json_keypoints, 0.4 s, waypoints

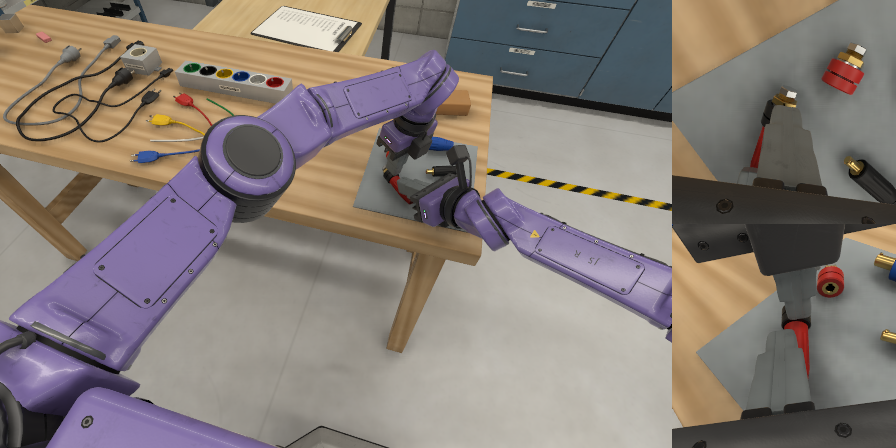R 612 23 39, 57 69 -45, 78 -63 2, 0. L 657 54 41, 10 13 -99, 79 -61 0, 0. Camera 107 19 577, 57 16 -81, 28 -96 0
{"right": {"points": [543.9, -59.3, 92.9, 604.3, 29.4, 38.3, 619.8, 16.8, 38.7]}, "left": {"points": [644.5, 37.7, 159.3, 664.7, 47.4, 41.0, 648.9, 59.6, 41.0]}}

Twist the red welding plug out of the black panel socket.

{"right": {"points": [547.1, -54.9, 77.0, 602.1, 33.9, 17.2, 617.9, 21.6, 16.8]}, "left": {"points": [648.3, 37.5, 141.5, 668.3, 45.7, 23.1, 652.5, 57.9, 22.9]}}
